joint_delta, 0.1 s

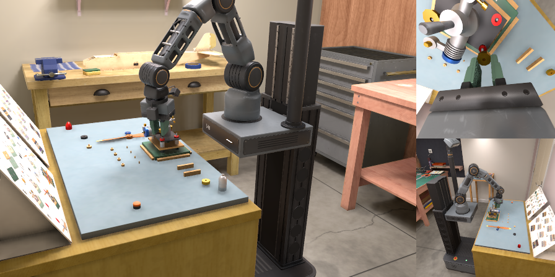R joints -17 23 114 -5 52 -23, 431 102 121, -12 -11 -99, -69 72 0, 22. Torso joints 532. Base. Camera 852 1285 550, -42 -84 -34, -90 44 2

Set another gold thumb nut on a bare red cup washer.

R506497508491494494478 B500500500
